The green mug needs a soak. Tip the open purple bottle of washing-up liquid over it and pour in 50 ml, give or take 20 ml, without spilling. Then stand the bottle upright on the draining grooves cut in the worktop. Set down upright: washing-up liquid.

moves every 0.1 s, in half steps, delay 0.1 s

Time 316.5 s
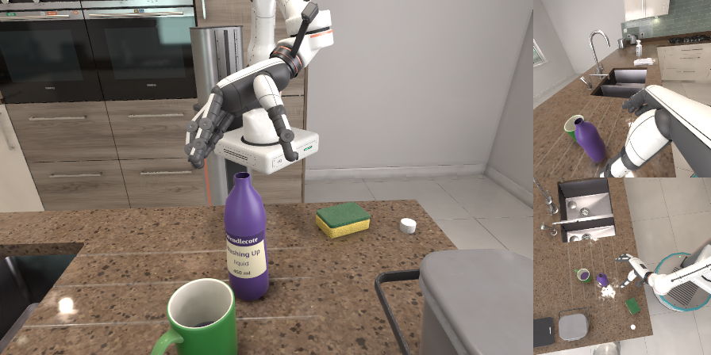C526 R490551379501575434400501499136t521484675i530647678m506649677r482650672l460647646e500470519

hold
hold
hold
hold
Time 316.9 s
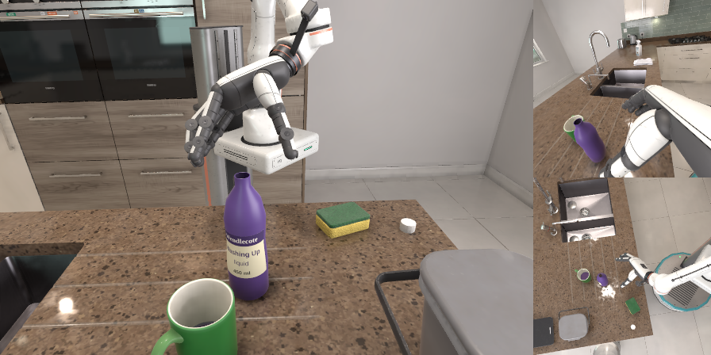C526 R490551379501575434400501499136t521484675i530647678m506649677r482650672l460647646e500469520

R500500500
hold
hold
hold
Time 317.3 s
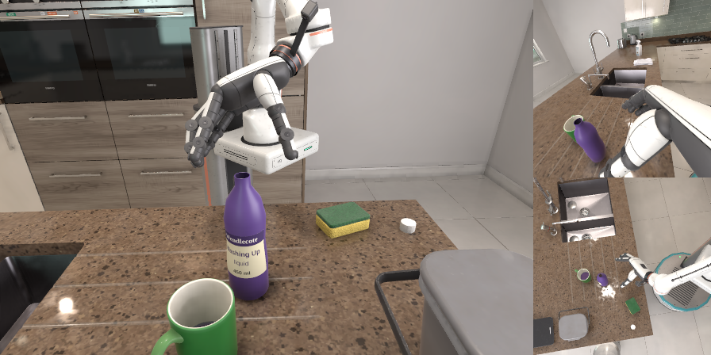C526 R490551379501575434400501499136t521484675i530647678m506649677r482650672l460647646e500469519

hold
hold
hold
hold
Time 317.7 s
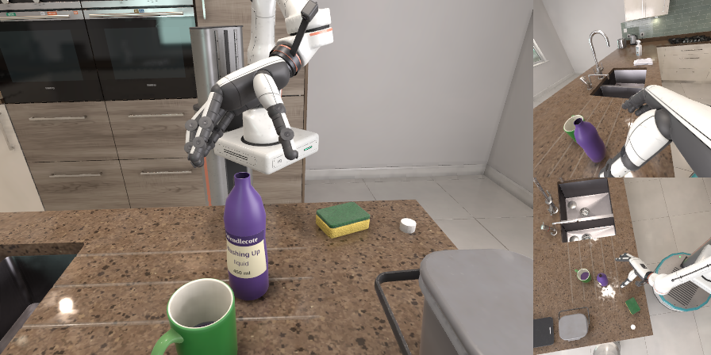C526 R490551379501575434400501499136t521484675i530647678m506649677r482650672l460647646e500469519

hold
hold
hold
hold
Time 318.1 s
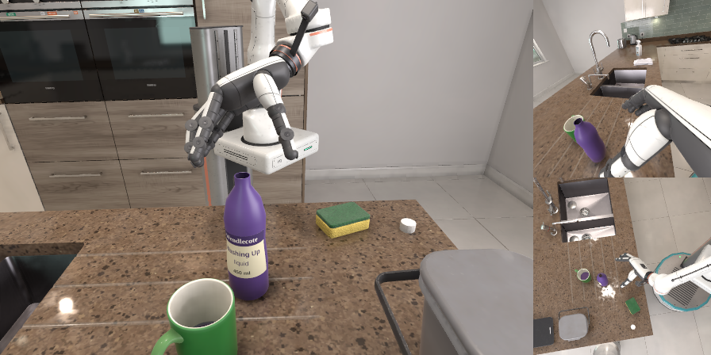C526 R490551379501575434400501499136t521484675i530647678m506649677r482650672l460647646e500469519

hold
hold
hold
hold
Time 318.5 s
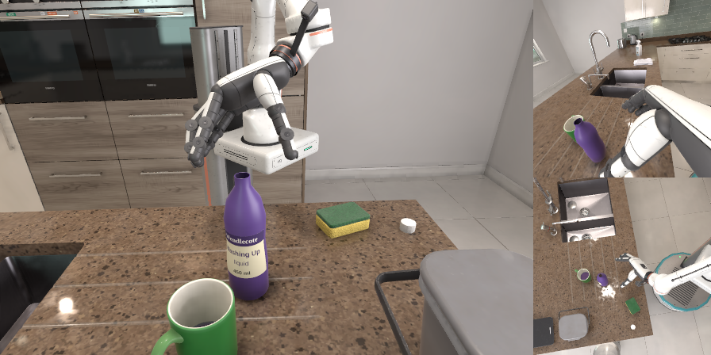C526 R490551379501575434400501499136t521484675i530647678m506649677r482650672l460647646e500469519

hold
hold
hold
hold
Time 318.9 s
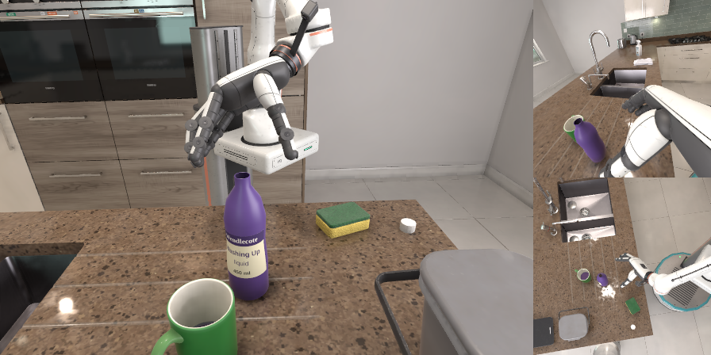C526 R490551379501575434400501499136t521484675i530647678m506649677r482650672l460647646e500469519

hold
hold
hold
hold
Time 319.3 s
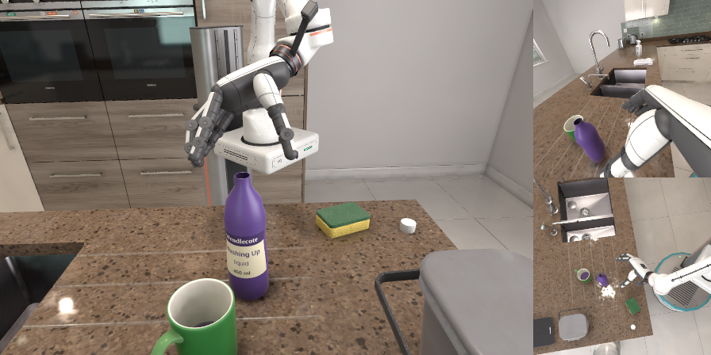C526 R490551379501575434400501499136t521484675i530647678m506649677r482650672l460647646e500469519

hold
hold
hold
hold
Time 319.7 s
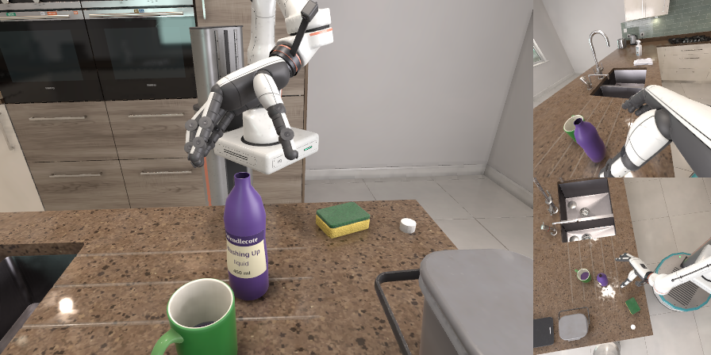C526 R490551379501575434400501499136t521484675i530647678m506649677r482650672l460647646e500469519

hold
hold
hold
hold
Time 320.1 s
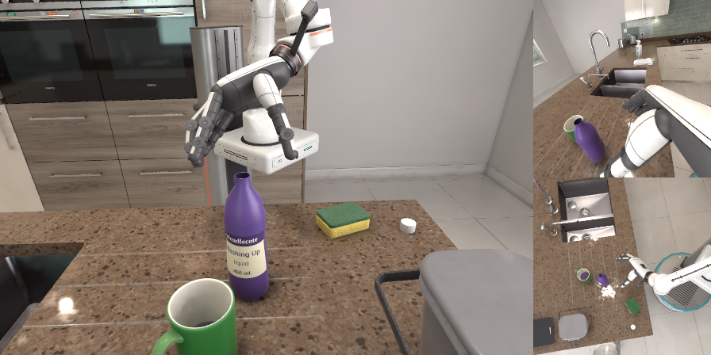C526 R490551379501575434400501499136t521484675i530647678m506649677r482650672l460647646e500469519

hold
hold
hold
hold
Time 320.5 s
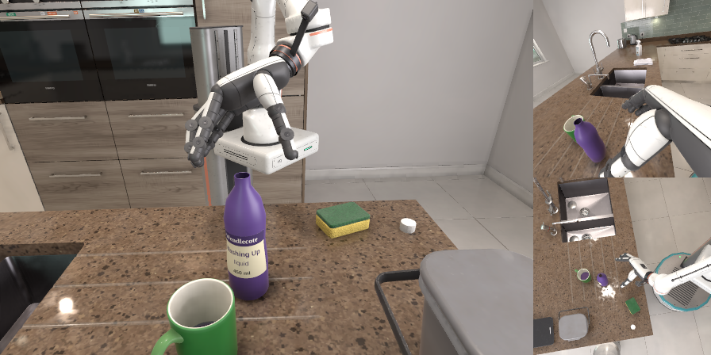C526 R490551379501575434400501499136t521484675i530647678m506649677r482650672l460647646e500469519

hold
hold
hold
hold
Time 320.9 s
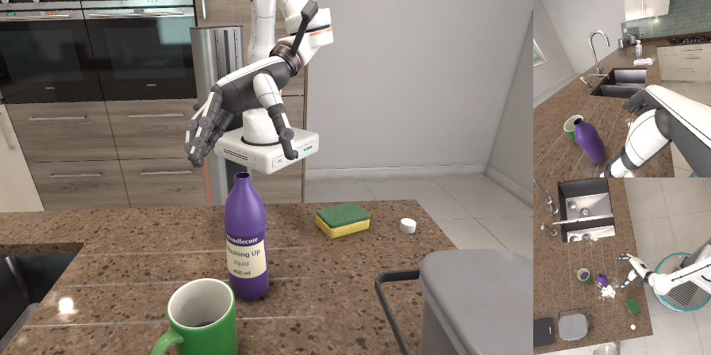C526 R490551379501575434400501499136t521484675i530647678m506649677r482650672l460647646e500469519

hold
hold
hold
hold
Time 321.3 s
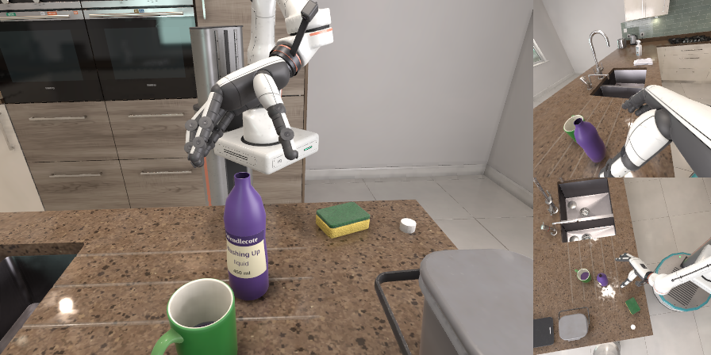C526 R490551379501575434400501499136t521484675i530647678m506649677r482650672l460647646e500469519

done
